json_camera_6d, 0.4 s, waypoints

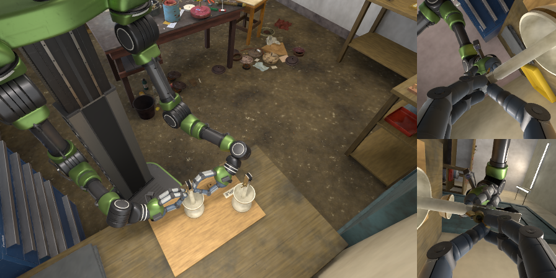R -97 214 913, 88 -43 20, -22 -74 -63, 0, tips 0 -5 145, 12 5 146, -12 2 145. L -49 194 944, -90 37 -22, 31 91 27, 0, tips 0 9 145, 12 -7 146, -12 -9 146. Base. Camera 1890, -1 -60 -80
{"right": {"position": [-0.097, 0.214, 0.913], "rotation": [-0.416, -0.517, 0.748, -0.218, -0.742, -0.634], "gripper": 0.000, "thumb": [0.000, -0.005, 0.145], "index": [0.012, 0.005, 0.146], "middle": [-0.012, 0.002, 0.145]}, "left": {"position": [-0.049, 0.194, 0.944], "rotation": [-0.297, -0.173, 0.939, 0.306, 0.914, 0.265], "gripper": 0.000, "thumb": [0.000, 0.009, 0.145], "index": [0.012, -0.007, 0.146], "middle": [-0.012, -0.009, 0.146]}, "base": [0.000, 0.000, 0.000]}

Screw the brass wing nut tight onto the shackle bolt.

{"right": {"position": [-0.096, 0.223, 0.917], "rotation": [-0.439, -0.858, 0.268, 0.036, -0.315, -0.949], "gripper": 0.000, "thumb": [0.000, 0.002, 0.141], "index": [0.012, -0.008, 0.139], "middle": [-0.012, -0.002, 0.143]}, "left": {"position": [-0.049, 0.194, 0.944], "rotation": [-0.296, -0.173, 0.939, 0.306, 0.915, 0.265], "gripper": 0.000, "thumb": [0.000, 0.006, 0.143], "index": [0.012, -0.004, 0.145], "middle": [-0.012, -0.006, 0.145]}, "base": [0.000, 0.000, 0.000]}
